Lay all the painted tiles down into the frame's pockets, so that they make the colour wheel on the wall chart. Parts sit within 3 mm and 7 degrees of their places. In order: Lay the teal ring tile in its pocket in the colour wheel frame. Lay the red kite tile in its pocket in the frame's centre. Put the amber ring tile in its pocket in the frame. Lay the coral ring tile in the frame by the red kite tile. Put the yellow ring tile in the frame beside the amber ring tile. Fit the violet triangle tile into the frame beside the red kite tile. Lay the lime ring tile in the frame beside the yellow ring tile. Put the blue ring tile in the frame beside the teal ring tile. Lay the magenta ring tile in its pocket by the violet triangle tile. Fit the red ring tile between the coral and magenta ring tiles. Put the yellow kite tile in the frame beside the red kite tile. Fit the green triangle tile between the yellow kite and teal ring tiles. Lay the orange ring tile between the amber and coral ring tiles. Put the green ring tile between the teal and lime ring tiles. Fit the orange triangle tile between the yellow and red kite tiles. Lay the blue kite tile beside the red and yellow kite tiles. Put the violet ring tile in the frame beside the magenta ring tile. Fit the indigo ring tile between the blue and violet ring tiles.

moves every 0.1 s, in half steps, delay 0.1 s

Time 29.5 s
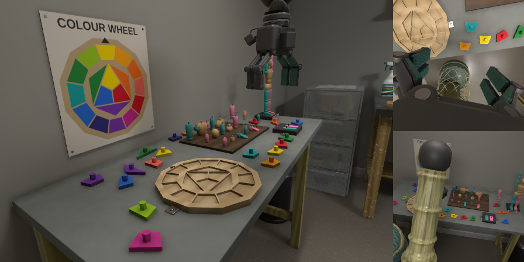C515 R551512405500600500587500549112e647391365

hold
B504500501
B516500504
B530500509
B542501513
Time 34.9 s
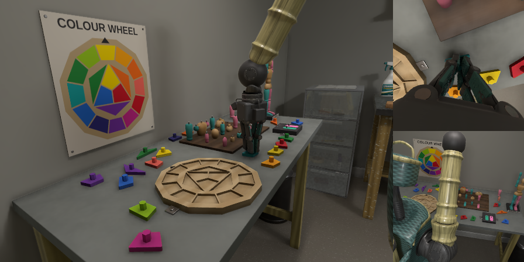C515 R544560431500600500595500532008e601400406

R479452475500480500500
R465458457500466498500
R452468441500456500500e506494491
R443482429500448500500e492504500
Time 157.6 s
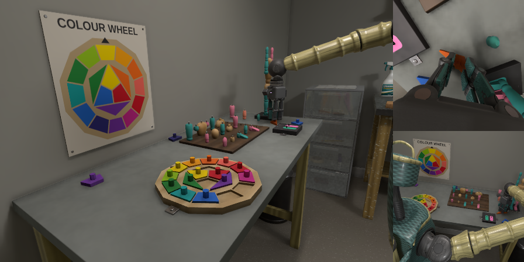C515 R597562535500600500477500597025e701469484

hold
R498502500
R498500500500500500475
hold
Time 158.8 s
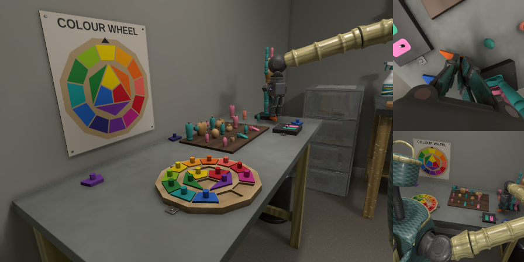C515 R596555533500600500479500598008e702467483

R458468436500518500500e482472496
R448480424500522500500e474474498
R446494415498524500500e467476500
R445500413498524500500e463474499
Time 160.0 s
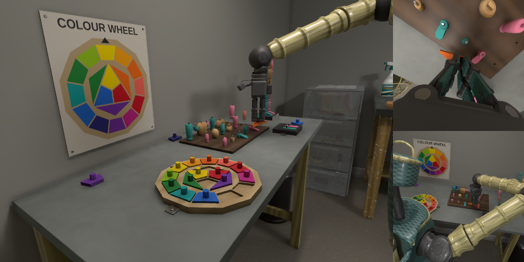C515 R561549480501600501532499595008e675449481

R444498415498524501500e430470485
R444500415500524500500e426470482
R443500412500526500500e422474481
R443500412500526502500e423476478
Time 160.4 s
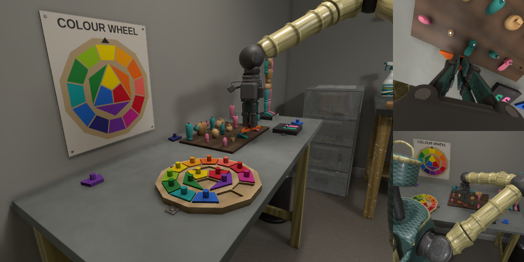C515 R548549461501600500549499587008e659442478

R442498414500524502500e422476473
R444498415498524500500e419476470
R442498414498524500500e417476468
R442500414500524502500e419478462
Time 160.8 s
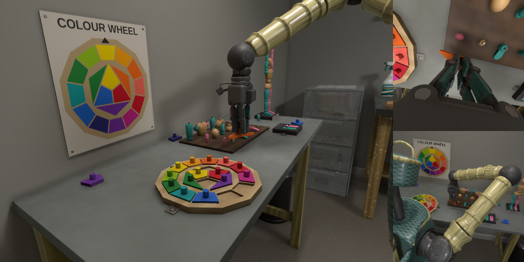C515 R536549441501600500565499576008e640436472

R444500415500524502500e420480458
R444500415500524502500e420484456
R444500415500524500500e421484452
R444500415500524500500e422484446
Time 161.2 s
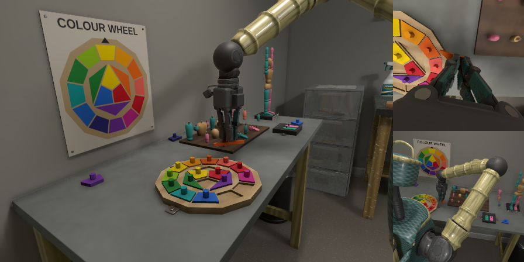C515 R523549422500600500578499562008e622431463

R444498417500524502500e425486445
R450498424500522502500e435490452
R460502437498518501500
R472508454498512500500
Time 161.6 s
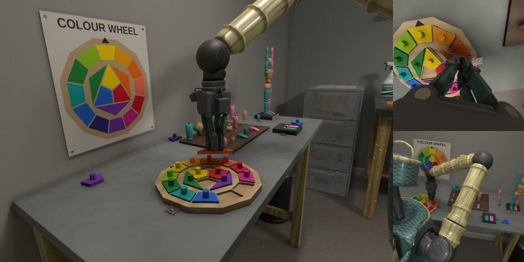C515 R511549405500600500588499548008e605428451

R480512471500508500500
R487518485500506502500
R496524493
R500520498e491512504
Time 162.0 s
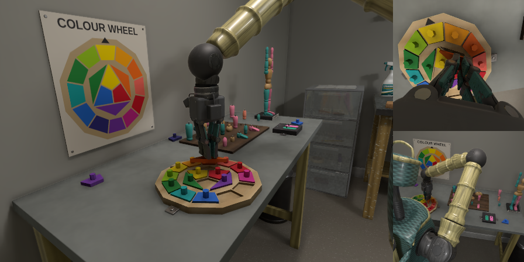C515 R507553399500600500591500542008e597428445

R500514500
hold
hold
hold
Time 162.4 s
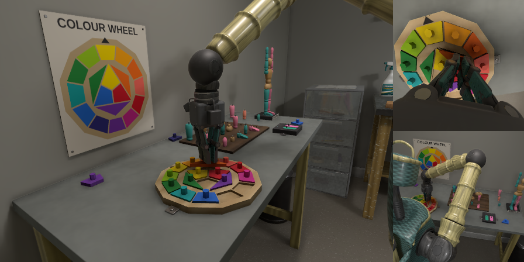C515 R507555399500600500591500542008e596430445

R502506500500500498500
R500514500
R500516500
R500514500
R502512500
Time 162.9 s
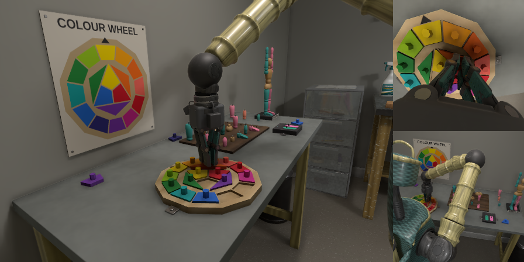C515 R507558399501600500591499542008e595431445

R500510500
R498506500
hold
R500502500
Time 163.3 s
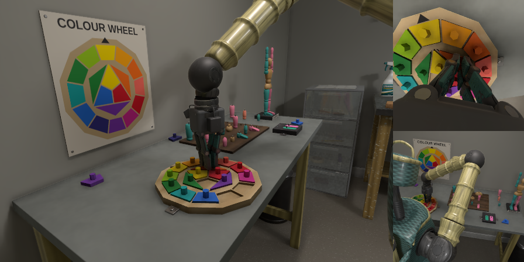C515 R507560399501600500591499542008e594432445

hold
R500502500498500500514
hold
hold
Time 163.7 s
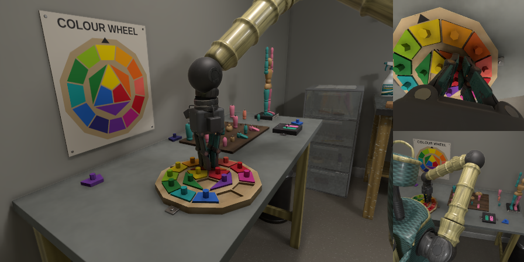C515 R507560399501600499591500542020e594432445

hold
R500496498
R500484500e508496502
R501470502e516490504
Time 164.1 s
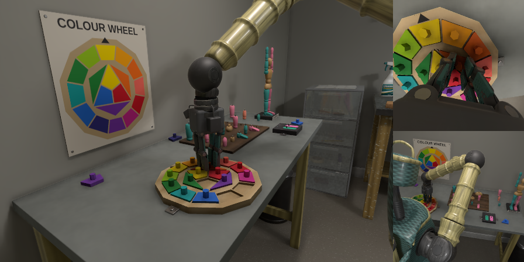C515 R507560399501600499591499542022e594432445

R512460511500498500500e529484509
R525458524500494500528e543482518
R539474542500490500500e554490531
R552492560500488500500e562498542
